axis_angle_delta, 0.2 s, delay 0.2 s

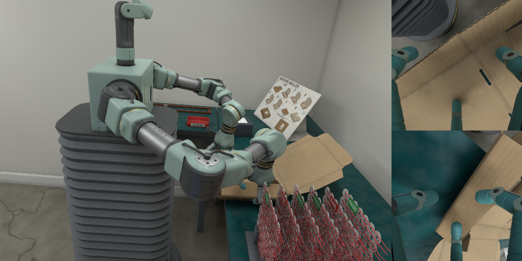R 501 -204 77, 0 29 -96, -1 96 29, 58, tips 0 -37 138, 32 19 139, -33 18 139. L 399 89 29, -17 6 -98, 9 99 4, 120, tips 0 69 146, 59 -34 147, -58 -34 147. Base. Camera 267 -1028 661, 2 91 -41, 100 1 7

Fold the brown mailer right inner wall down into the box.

right position: 0.1 0.0 0.0; gripper: 5.9; thumb: 0.0 0.0 0.0; index: 0.0 0.1 0.0
left position: 1.5 0.1 -0.7; rotation: -0.09 0.44 -0.89 8.8; gripper: 10.0; thumb: 0.0 -1.3 0.0; index: -0.3 0.1 0.0; middle: 0.9 0.5 -0.1
base: 0.0 0.0 0.0
